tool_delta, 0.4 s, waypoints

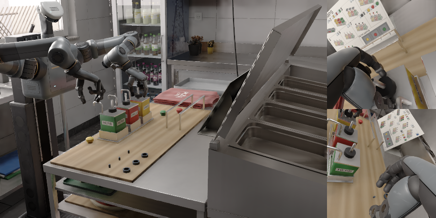R -296 403 1394, 1 100 0, 88 -1 48, 36, tips 17 21 124, 26 73 125, 6 73 125, -13 40 66. L -132 491 1778, 0 100 1, -99 -1 17, 27, tips 17 -16 124, 26 -76 125, 6 -44 74, -13 -40 67. Base. Camera 649, -1 31 95, 100 2 0

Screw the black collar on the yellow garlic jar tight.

R499500501500500500501t500501500i500500500m500500500r500500500 L500500499499500501492t500495500i500507500m500499499r500500499 B500500500
